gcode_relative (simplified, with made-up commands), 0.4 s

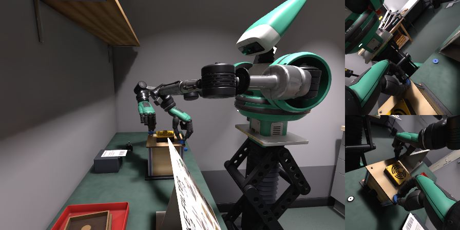R 518 -110 195, -1 -1 -100, -35 94 -1, 8, tips 15 36 125, 24 58 125, 6 58 125, -10 40 66, -22 40 59. L 375 28 188, 1 0 -100, 97 -24 1, 8, tips 17 -34 125, 24 -58 125, 6 -57 124, -10 -40 66, -22 -39 59. Base. Camera 479 788 450, -8 -98 -21, -100 8 0

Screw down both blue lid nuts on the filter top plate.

T1 G91 G1 X-0.6 Y0.7 Z-16.4 A-0.1 B-0.1 C-16.8 S7.7
T2 G91 G1 X0.1 Y0.0 Z14.9 A-0.3 B0.1 C16.8 S8.1
T2 M100 (thumb) 0.3 0.4 -1.0
T2 M100 (middle) 0.4 -1.3 1.5
M100 (base) 0.1 -0.2 0.0
